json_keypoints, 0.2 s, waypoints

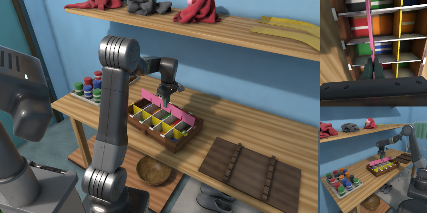R 566 -109 113, 2 5 -100, -89 46 0, 3. Base. Camera -315 -293 768, 78 19 -60, 24 -97 1
{"arm": {"points": [563.6, -114.2, 232.6, 576.5, -114.1, 112.7, 555.8, -103.3, 112.8]}, "base": [0.0, 0.0, 0.000]}

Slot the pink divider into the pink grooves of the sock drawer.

{"arm": {"points": [562.0, -117.4, 225.0, 573.6, -116.6, 105.2, 555.6, -107.3, 105.2]}, "base": [-0.1, 0.0, 0.000]}
